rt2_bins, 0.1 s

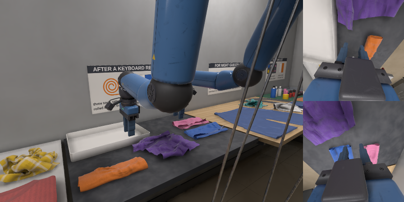R 561 -162 121, 15 0 -99, 99 -1 15, 36. L 497 171 125, 11 0 -99, -99 1 -11, 36. Base. Camera -125 424 388, 84 -50 -20, -52 -85 -4

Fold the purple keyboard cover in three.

0 123 121 133 128 131 128 158 124 130 132 128 132 128 158 128 128 128
